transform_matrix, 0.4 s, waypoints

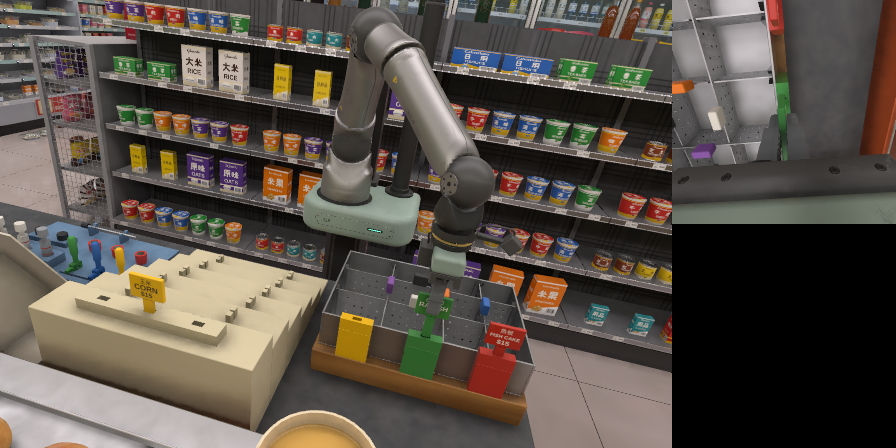R 541 273 143, 0 0 -100, 100 1 0, 6. Base. Camera 1139 206 548, -88 -18 -43, -25 96 11
matrix: -0.007 1.000 0.002 0.541 1.000 0.007 -0.002 0.273 -0.002 0.002 -1.000 0.143; gripper: 0.006
base: 0.000 0.000 0.000

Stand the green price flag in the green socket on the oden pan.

matrix: -0.007 1.000 0.002 0.541 1.000 0.007 -0.002 0.273 -0.002 0.002 -1.000 0.140; gripper: 0.000
